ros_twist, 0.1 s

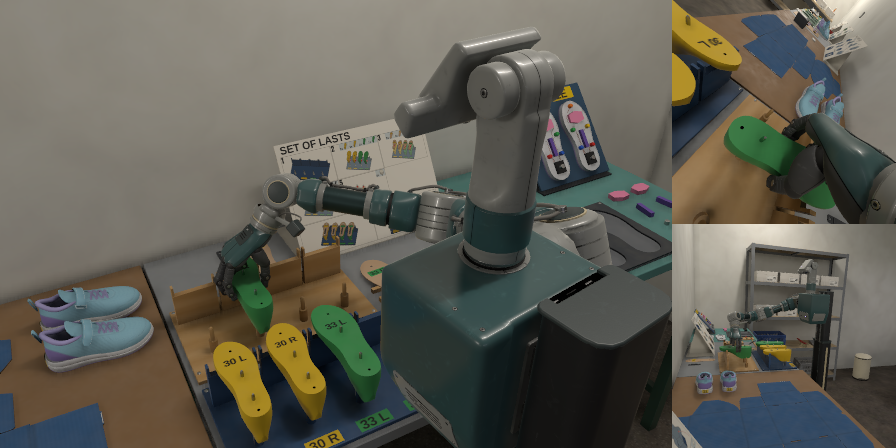R 620 68 94, 0 -1 -100, 13 99 -1, 54, tips 15 10 124, 23 79 125, 6 81 125, -10 40 59, -21 40 54. Base. Camera -324 462 880, 71 -46 -53, -56 -83 -3

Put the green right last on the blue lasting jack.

twist: {linear: {x: 0.003, y: 0.000, z: 0.078}, angular: {x: 0.00, y: 0.00, z: 0.00}}
gripper: {position: 0.040}
thumb: {thumb_x: 0.000, thumb_y: 0.000, thumb_z: 0.000}
index: {index_x: 0.000, index_y: 0.000, index_z: 0.000}
middle: {middle_x: 0.000, middle_y: 0.000, middle_z: 0.000}
ring: {ring_x: 0.000, ring_y: 0.000, ring_z: 0.000}
little: {little_x: 0.000, little_y: 0.000, little_z: 0.000}
cmd_vel: {linear: {x: 0.000, y: 0.000}, angular: {z: 0.00}}
